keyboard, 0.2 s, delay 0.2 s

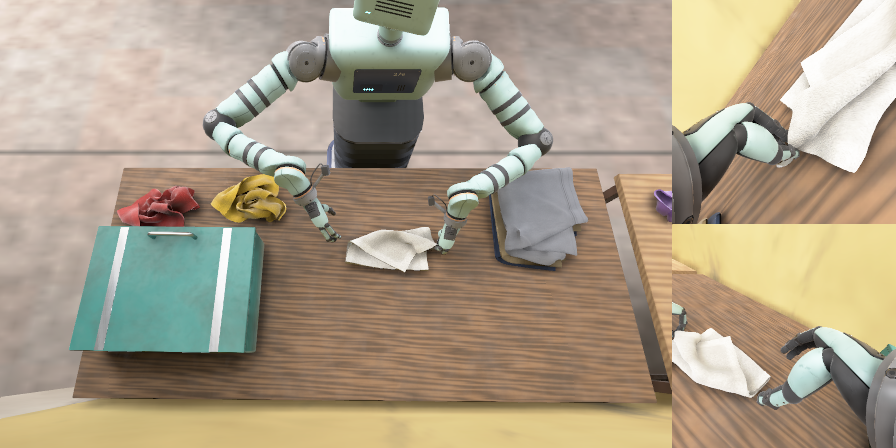R -13 973 339, 50 87 0, 14 -8 -99, 62, tips 12 2 104, 18 77 105, 4 76 105. L 316 1117 314, -1 100 0, 18 0 98, 0, tips 13 -30 106, 18 -44 106, 3 -39 106. Base. Camera 1135, -1 94 33, 100 1 0

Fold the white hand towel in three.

R> x1 L> r15 thumb 0 -1 0
